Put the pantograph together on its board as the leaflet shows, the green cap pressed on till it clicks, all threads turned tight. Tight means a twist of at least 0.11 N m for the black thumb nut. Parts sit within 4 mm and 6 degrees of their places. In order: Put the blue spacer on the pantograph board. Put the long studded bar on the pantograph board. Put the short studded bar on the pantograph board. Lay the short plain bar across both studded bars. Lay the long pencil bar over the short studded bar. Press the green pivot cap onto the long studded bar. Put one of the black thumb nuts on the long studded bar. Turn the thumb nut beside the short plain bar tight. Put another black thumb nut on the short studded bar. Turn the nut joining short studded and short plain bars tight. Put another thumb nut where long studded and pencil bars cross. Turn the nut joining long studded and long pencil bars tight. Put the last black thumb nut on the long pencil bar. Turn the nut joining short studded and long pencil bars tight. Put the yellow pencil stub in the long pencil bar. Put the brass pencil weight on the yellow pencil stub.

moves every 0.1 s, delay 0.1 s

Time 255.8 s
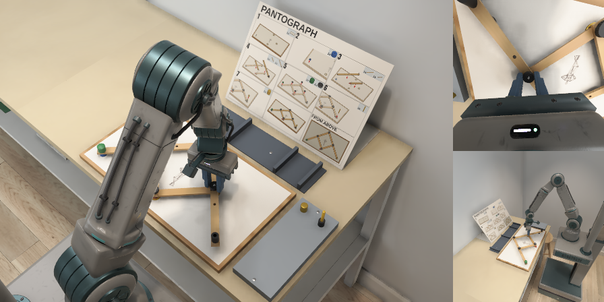C549 R491753438501600499413501550023e481623389

R500501500500549500500
R500501500500556500500
R500501500500559500500
R500501500500559499500
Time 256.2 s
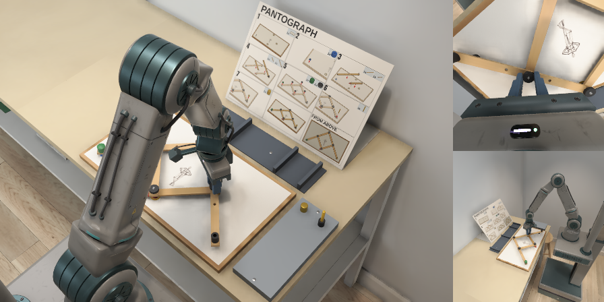C549 R491753438500600500473500596023e476622391

R500501500500559499500e481499513
R501501500500559500500
R501501500500559500500
R501501500499559500500
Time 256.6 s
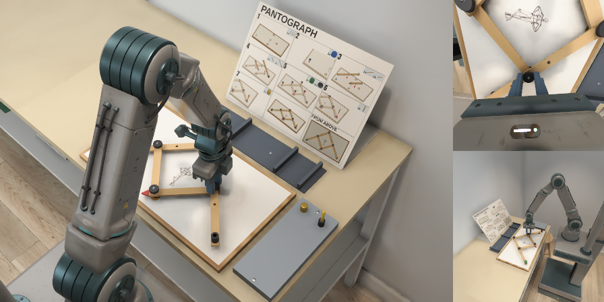C549 R491753438500600500558500581023e468621396

R500502500499559500500
R500501500500559499500
R501501500500558499500
R501502500500559500500e481504512
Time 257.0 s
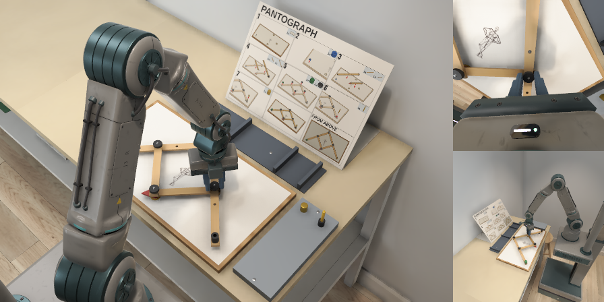C549 R491753438500600500600500506023e462621399

R501502499500559500500
R500501499500559499500
R500502499500559499500
R500502499500559500500
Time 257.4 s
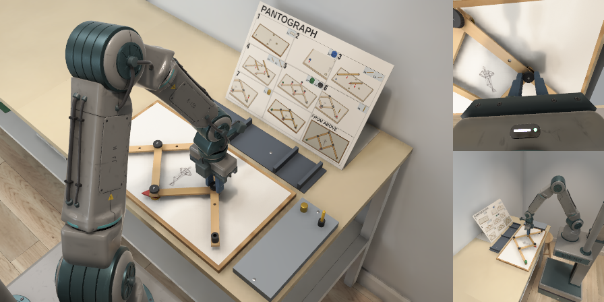C549 R491753438500600500567500426023e454623404

R500502499499559500500
R500502499499559500500
R500502499500558500500
R500502499500558500500e478510514
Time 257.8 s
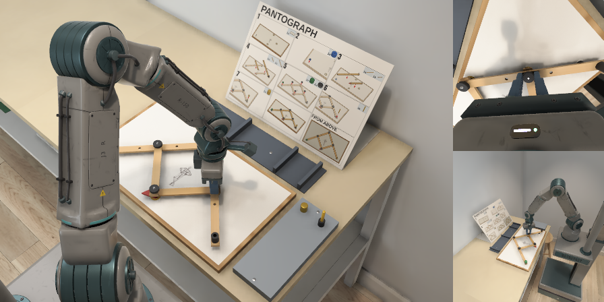C549 R491753438500600500484500401023e446625408

R500502499499559500500
R500502499499559499500
R500502499500559499500
R500502499500559500500
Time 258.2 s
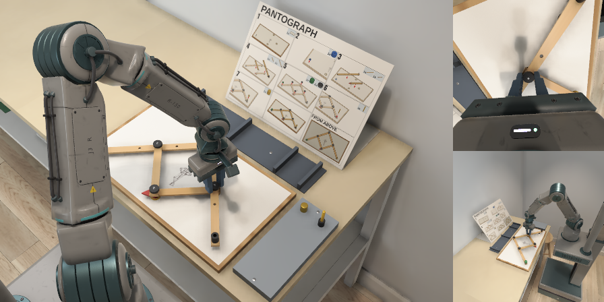C549 R491753438501600500413501450023e437630414

R500502499500559500500
R500502499500557500500e478518516
R500502499500548500500
R500502500499537500500
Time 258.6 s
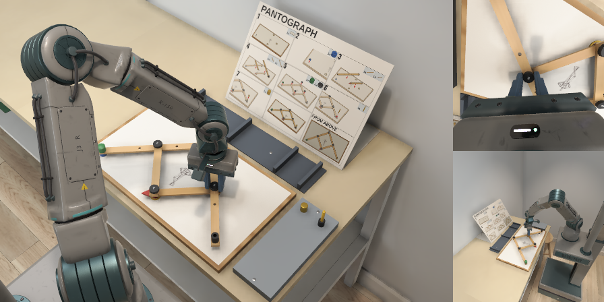C549 R491753438500600501406500533023e428636419

R500502500499527500500
R500502500500519500510
R500502500500510500500
R500501499500501500500
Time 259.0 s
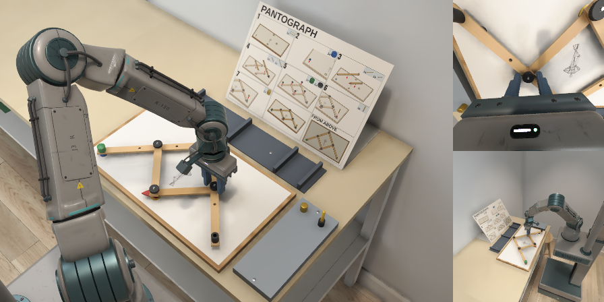C549 R491754438500600500424500565033e424640422

R500499499500482500500
R500499499500464500500
R500499499499451500500
R500499500499444500500e517485488
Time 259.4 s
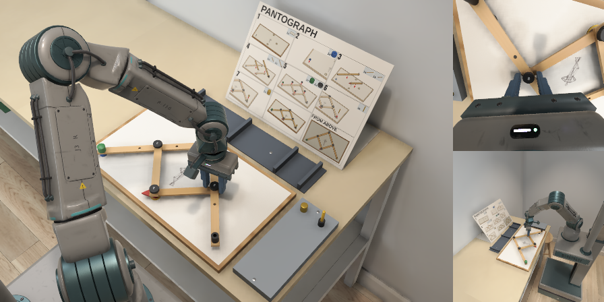C549 R491754438500600500406500535033e426637421

R501499500500441500500
R501500500500441500500
R500500499500441501500
R500500500500441501500e519489488
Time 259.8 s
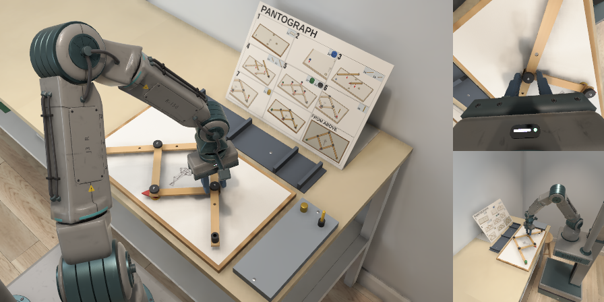C549 R491754438501600499414500450033e435631415

R501500500500441500500
R500500500500441500500
R500499500500441500500
R500499500500441500500
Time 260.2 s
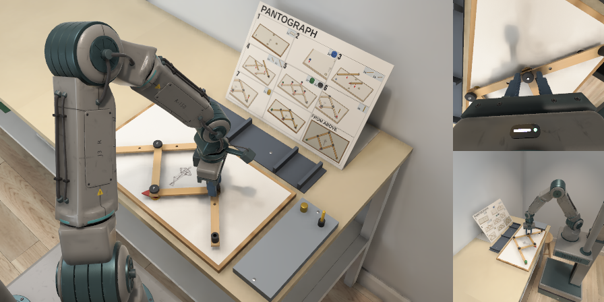C549 R491754438501600500485500401033e444626410

R500500500499441500500
R500500501499442500500
R500500501500442501500
R500500500500441501500e516496491
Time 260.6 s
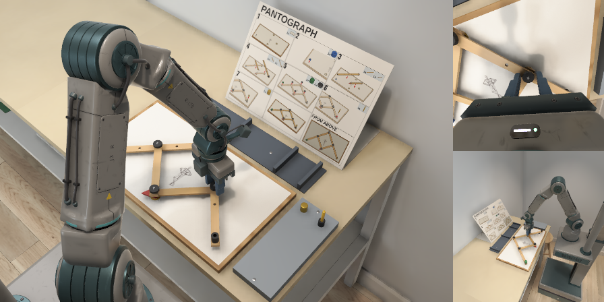C549 R491754438501600499568499426033e452623405

R500500500500441500500
R499500500500441500500
R500500500500441500500
R500500500500442500500
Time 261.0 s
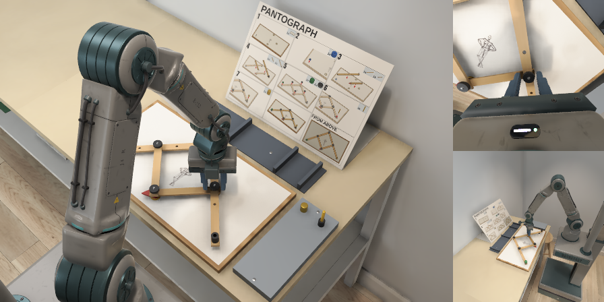C549 R491754438501600500600500507033e459622401

R500500500500442500500
R500500500500441500500
R500500499500441500500
R499500500500441500500e512500493
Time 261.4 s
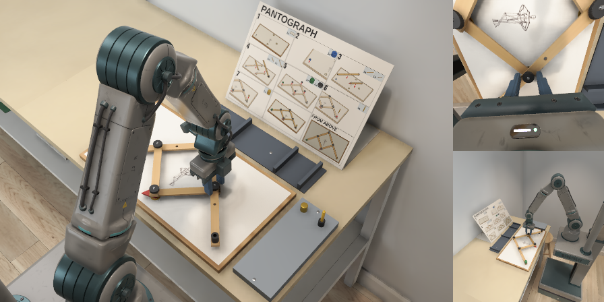C549 R491754438501600500557500582033e467621396

R499500500500442500500
R499500500500442500500
R500500499500441500500
R501499499500443500500
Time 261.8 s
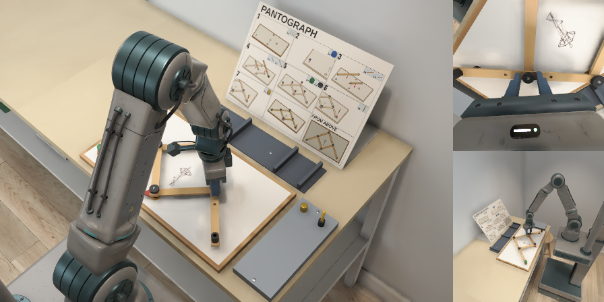C549 R491754438501600500472500596033e473622393

R500499500500453500500
R500500500500463500500
R500501500500473500500
R500500499500481501480
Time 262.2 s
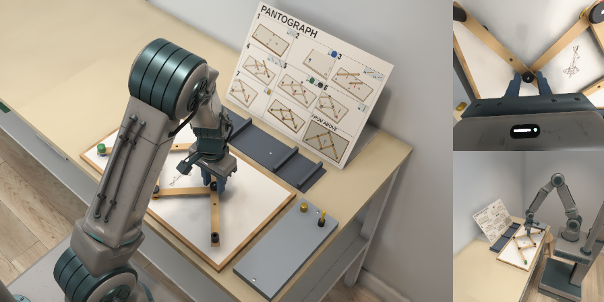C549 R491754438501600500419501558033e479623389

R500500500500489500500
R500500500
R500500500500500500500
R500500500
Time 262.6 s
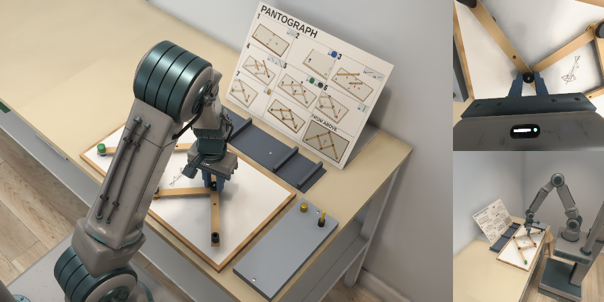C549 R491754438501600500411501546024e481623388

hold
hold
R500500500500518500500e492498505
R500500500500538500500
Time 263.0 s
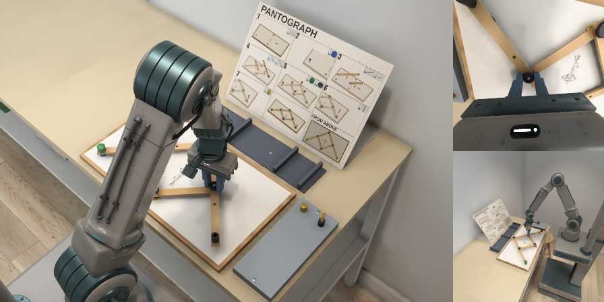C549 R491754438501600500413501550024e481623388

R500501501500549500500
R500501500500554500500
R500501500500556500500
R500501500500556500500
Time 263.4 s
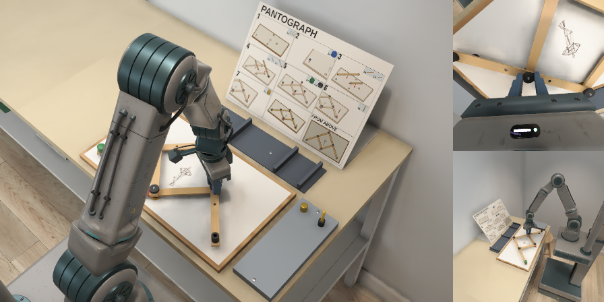C549 R491754438501600500471500596024e475622392

R501501500500556500500
R501501500500556500500
R501501500499556500500e483501511
R501501500499556500500
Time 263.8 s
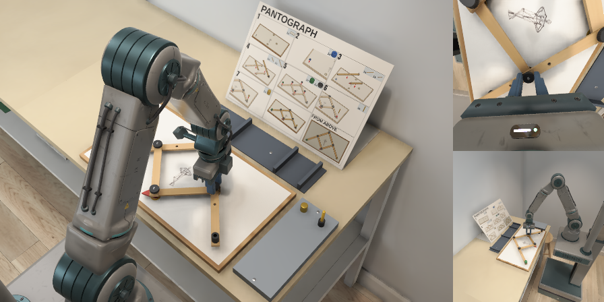C549 R491754438501600500553500585024e469621395

R500501499500557500500
R500501499500557500500
R500501499500556500500
R500501499499556500500
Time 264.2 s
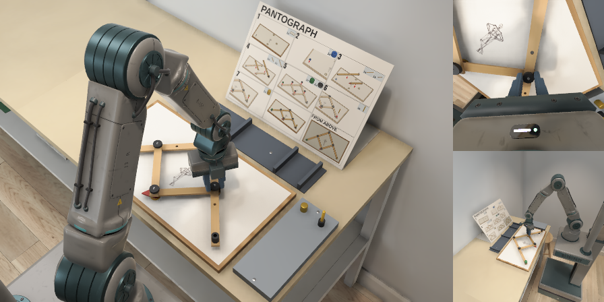C549 R491754438500600500599500516024e462622399

R500501499500556500500e482503513
R500501499500556500500
R500501499499556500500
R500501499499556500500
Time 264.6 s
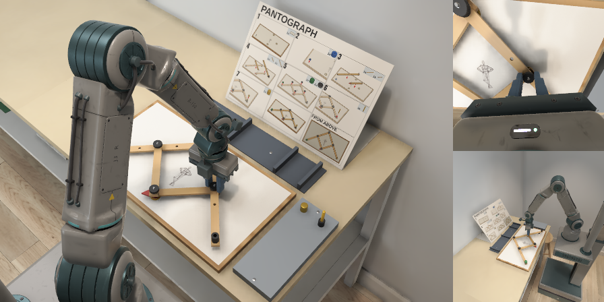C549 R491754438500600500577500436024e455623404

R500501498500556499500
R500501498500556499500
R500501499500556500500
R500502499499556500500e479510514
